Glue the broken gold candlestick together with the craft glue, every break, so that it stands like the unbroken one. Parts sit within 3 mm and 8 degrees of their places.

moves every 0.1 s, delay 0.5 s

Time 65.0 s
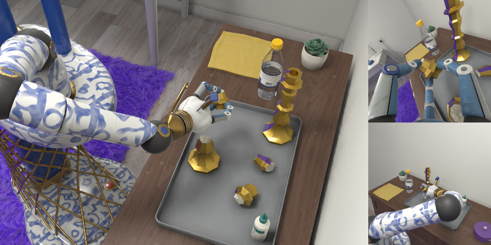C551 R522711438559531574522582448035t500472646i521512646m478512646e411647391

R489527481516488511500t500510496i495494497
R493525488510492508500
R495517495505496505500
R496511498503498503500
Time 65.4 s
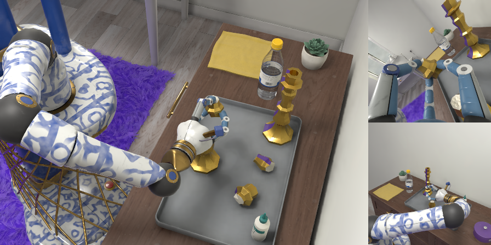C551 R517710429545506589518597484035t500472646i521512646m478512646e417660386

Rt500511496i496494498
R499502501
hold
hold
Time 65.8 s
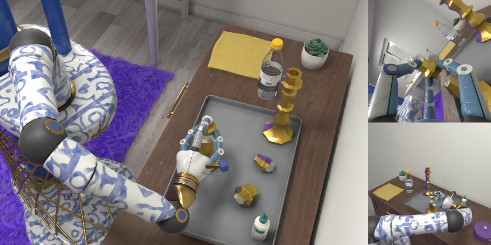C551 R514719421532492595505600506035t500472646i521512645m478512646e426676385

hold
hold
hold
R499499501
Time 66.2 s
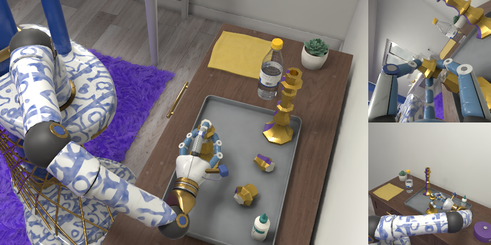C551 R513721421531491595503600508036t500472646i522511646m478512646e427679385

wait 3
R499503502499499501500
R499506503498498502500
R499507503
R498505502
R498503501
R499502501
Ri497494498m508490495
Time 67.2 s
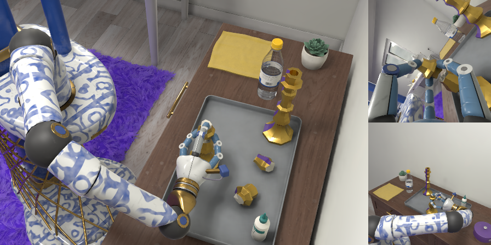C551 R513722421530493595501600507036t500472646i522511646m478512646e428679385

hold
hold
hold
hold
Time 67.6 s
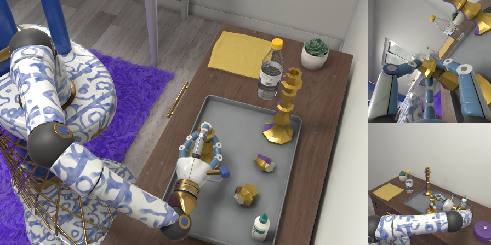C551 R513724421529494595501600506036t500472646i522511646m478512646e429680385

R498501502
R497502502
R498502502
hold
R499502502
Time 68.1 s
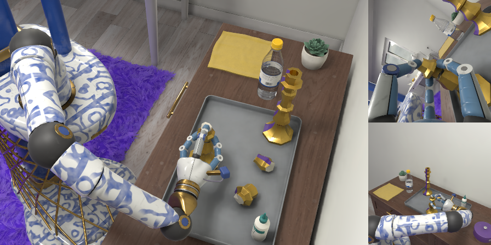C551 R513724421529494595500600506036t500472646i522511646m478512646e429680386

hold
R498502501
hold
R498502501
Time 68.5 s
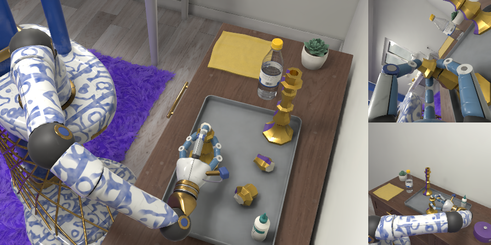C551 R513725421529494595501600506036t500472646i522511646m478512646e429681385

hold
hold
hold
hold
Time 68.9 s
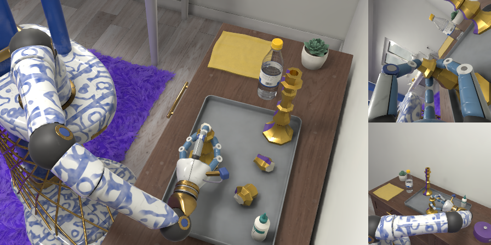C551 R513726421529494595501600506036t500472646i522511646m479512646e429681385

R498500502
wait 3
R498500502
hold
hold
Ri496496499m507491497
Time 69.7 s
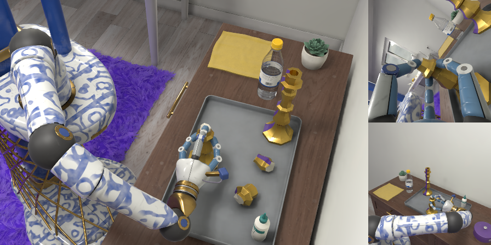C551 R513726421529494595501600507036t500471646i522510646m479511645e429681385

Rt500509497i497497499m505494498
Rt500503499i499499499m501498499
Rt500499500i501500500m499500500
Rt500499500i502501500m499501500
Rt500498500i502501500m498501500
Rt500498500i503501500m498501500
Rt500495500i506504500m494503500
Ri505505501m494504501
Rt500498500
Ri502503501
Rt500501500
Rm499501500
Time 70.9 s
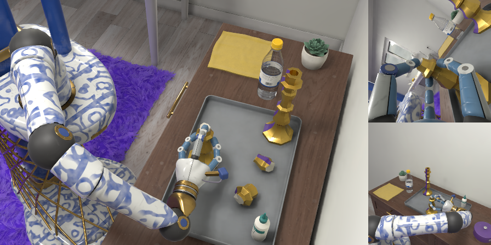C551 R513726421529494595500600506040t500468647i524511646m477513646e429681385

hold
hold
R498500498
R495501486
R493503474498503499500
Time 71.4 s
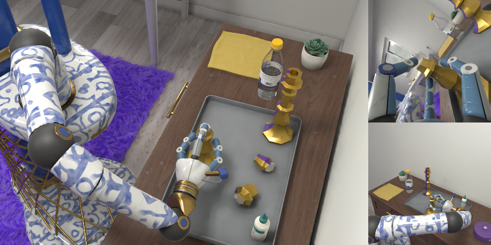C551 R513726421529494595501600506053t500465647i529517647m470517647e429681385

R495503473494509497500
R499502479491514496500
R503502484488518495500
R505503486485521495500
R506502487483522495500
R506502487482522496500
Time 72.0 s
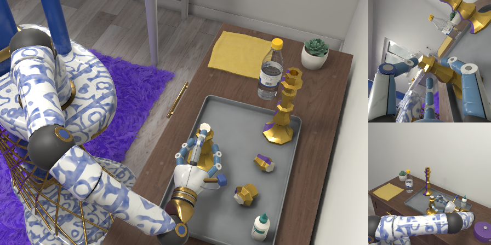C551 R512727415531495595501600505053t500465647i530517647m470517647e428682385

R506502487482521497500
R506502487482521497500
R506503487481520498500e482499499
R506503487480520499500e483503499
